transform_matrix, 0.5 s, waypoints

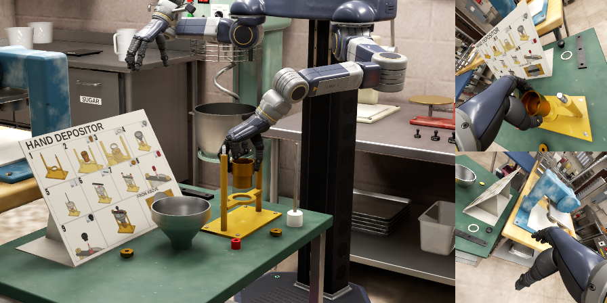R 483 -239 1124, 0 0 -100, 100 0 0, 96, tips 15 -12 123, 21 106 124, 4 106 125, -13 107 122, -28 104 102. L 615 257 933, -1 -1 -100, -67 74 0, 51, tips 15 -12 125, 24 -79 125, 6 -79 125, -10 -43 56, -22 -42 51. Base. Camera 1849 1377 1419, -70 -66 -26, -69 73 0
right matrix: 0.002 1.000 0.003 0.483 1.000 -0.002 -0.001 -0.239 -0.001 0.003 -1.000 1.124; gripper: 0.096; thumb: 0.015 -0.012 0.123; index: 0.021 0.106 0.124; middle: 0.004 0.106 0.125; ring: -0.013 0.107 0.122; little: -0.028 0.104 0.102
left matrix: -0.741 -0.671 -0.007 0.615 -0.671 0.741 -0.008 0.257 0.010 -0.002 -1.000 0.933; gripper: 0.051; thumb: 0.015 -0.012 0.125; index: 0.024 -0.079 0.125; middle: 0.006 -0.079 0.125; ring: -0.010 -0.043 0.056; little: -0.022 -0.042 0.051
base: 0.000 0.000 0.000

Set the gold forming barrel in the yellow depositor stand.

left matrix: -0.741 -0.672 -0.006 0.616 -0.672 0.741 -0.007 0.256 0.010 -0.001 -1.000 0.919; gripper: 0.037; thumb: 0.017 -0.040 0.119; index: 0.023 -0.065 0.123; middle: 0.006 -0.065 0.122; little: -0.021 -0.041 0.052
